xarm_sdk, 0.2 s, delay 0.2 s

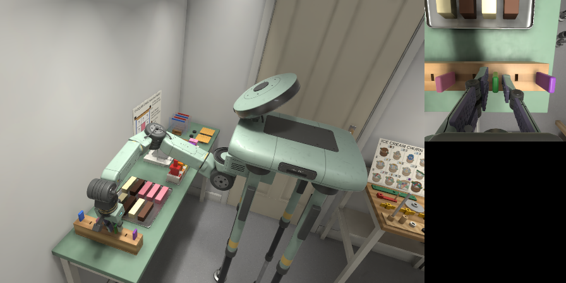R 565 335 103, 0 -21 -98, -100 -1 0, 22. Base. Camera 139 878 947, 16 -83 -53, -95 -27 14
arm.set_servo_cartesian([565.0, 335.4, 103.1, -179.9, -12.1, -89.4])
arm.set_gripper_position(156)
base.move(0.0, 0.0, 0.0)

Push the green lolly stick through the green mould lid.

arm.set_servo_cartesian([564.8, 335.5, 102.4, -179.8, -12.0, -89.4])
arm.set_gripper_position(1)
base.move(0.0, -0.1, 0.0)
